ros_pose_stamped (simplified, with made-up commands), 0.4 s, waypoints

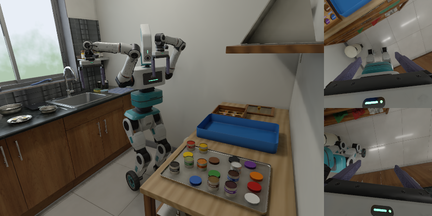R 136 -507 359, 0 0 -100, 0 -100 0, 128. L 302 -38 394, 0 0 -100, 0 -100 0, 128. Base. Camera 1443 -976 614, -73 60 -32, 64 77 -3
right_pose: {position: {x: 0.1363, y: -0.5069, z: 0.3588}, orientation: {x: -1.000, y: 0.000, z: -0.001, w: 0.000}}
right_gripper: {position: 0.1280}
left_pose: {position: {x: 0.3018, y: -0.0383, z: 0.3937}, orientation: {x: -1.000, y: 0.000, z: 0.001, w: 0.001}}
left_gripper: {position: 0.1280}
base: {forward: 0.0000, left: 0.0000, turn_left: 0.000}

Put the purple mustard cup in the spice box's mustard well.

right_pose: {position: {x: 0.1362, y: -0.5068, z: 0.3590}, orientation: {x: -1.000, y: 0.000, z: 0.000, w: 0.000}}
left_pose: {position: {x: 0.3021, y: -0.0375, z: 0.3940}, orientation: {x: -1.000, y: 0.000, z: 0.000, w: 0.000}}
base: {forward: 0.0000, left: 0.0000, turn_left: -0.257}
